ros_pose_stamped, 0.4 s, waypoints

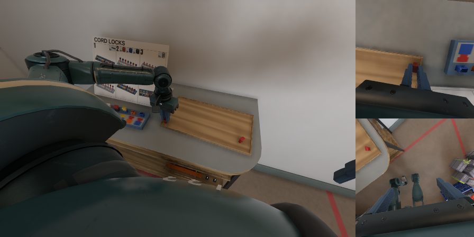R 343 -176 1032, 0 0 -100, 0 -100 0, 110. L 385 366 808, -1 0 -100, -21 98 0, 13. Base. Head 40 48. Camera 90 50 1281, 52 43 -74, 64 -77 0
right_pose: {position: {x: 0.3433, y: -0.1764, z: 1.0318}, orientation: {x: -1.000, y: 0.000, z: 0.000, w: 0.000}}
right_gripper: {position: 0.1100}
left_pose: {position: {x: 0.3846, y: 0.3657, z: 0.8084}, orientation: {x: 0.105, y: -0.994, z: 0.002, w: 0.004}}
left_gripper: {position: 0.0129}
base: {forward: 0.0000, left: 0.0000, turn_left: 0.000}
head: {pan: 0.690, tilt: 0.837}

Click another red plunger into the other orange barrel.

left_pose: {position: {x: 0.3837, y: 0.3684, z: 0.8545}, orientation: {x: 0.092, y: -0.996, z: 0.002, w: 0.004}}
left_gripper: {position: 0.0000}
